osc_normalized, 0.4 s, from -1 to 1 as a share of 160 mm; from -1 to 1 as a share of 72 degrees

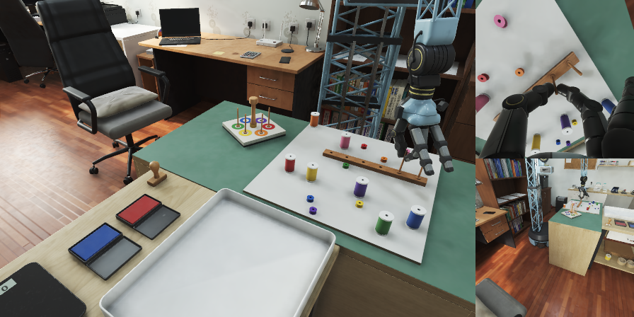R 666 111 878, 8 4 -100, 88 47 9, 2, tips 0 -12 176, 30 125 157, 0 13 179, -30 125 157. Base. Camera 1555 -166 1390, -80 -23 -56, -26 96 -2

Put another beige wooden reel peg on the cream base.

[-0.023, -0.054, 0.156, 0.000, 0.000, 0.004, 1.00, 0.000, 0.054, -0.035, 0.000, -0.058, 0.046, 0.000, -0.102, -0.053, 0.000, -0.060, 0.053, 0.000, 0.000, 0.000]
